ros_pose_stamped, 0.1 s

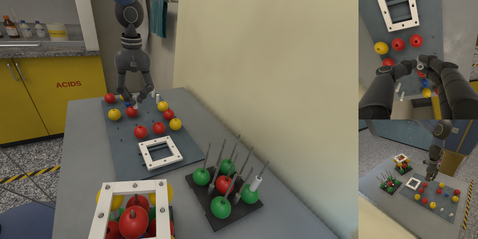R 697 -16 162, 0 1 -100, -98 17 0, 1, tips 0 -13 176, 15 9 178, -15 11 178. Base. Camera 628 -567 471, 34 74 -59, 93 -35 9
pose: {position: {x: 0.6966, y: -0.0156, z: 0.1623}, orientation: {x: -0.643, y: 0.766, z: 0.003, w: 0.004}}
gripper: {position: 0.0009}
thumb: {thumb_x: 0.0000, thumb_y: -0.0134, thumb_z: 0.1761}
index: {index_x: 0.0152, index_y: 0.0092, index_z: 0.1776}
middle: {middle_x: -0.0152, middle_y: 0.0109, middle_z: 0.1781}
base: {forward: 0.0000, left: 0.0000, turn_left: 0.000}

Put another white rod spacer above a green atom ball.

pose: {position: {x: 0.7245, y: -0.0745, z: 0.1760}, orientation: {x: -0.626, y: 0.780, z: -0.002, w: 0.002}}
gripper: {position: 0.0000}
thumb: {thumb_x: 0.0000, thumb_y: -0.0089, thumb_z: 0.1745}
index: {index_x: 0.0152, index_y: 0.0063, index_z: 0.1767}
middle: {middle_x: -0.0152, middle_y: 0.0071, middle_z: 0.1768}
